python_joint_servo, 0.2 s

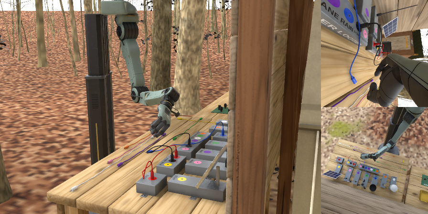R joints 51 14 90 -48 -74 2, 288 -545 94, -65 -28 -70, 38 -93 2, 12, tips 23 34 128, 24 79 131, 8 52 89, -14 49 80. Torso joints 688. Base. Camera 498 -2195 625, -10 97 -23, 100 9 -2
arm.servo_j([0.895, 0.250, 1.577, -0.841, -1.295, 0.027])
arm.gripper.move(0.012)
arm.move_thumb(0.023, 0.034, 0.128)
arm.move_index(0.024, 0.079, 0.131)
arm.move_middle(0.008, 0.052, 0.089)
arm.move_ring(-0.014, 0.049, 0.080)
torso.move(0.688)
base.move(0.000, 0.000, 0.000)

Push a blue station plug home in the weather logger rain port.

arm.servo_j([0.904, 0.232, 1.501, -0.855, -1.221, 0.091])
arm.move_index(0.024, 0.078, 0.130)
arm.move_ring(-0.014, 0.049, 0.079)
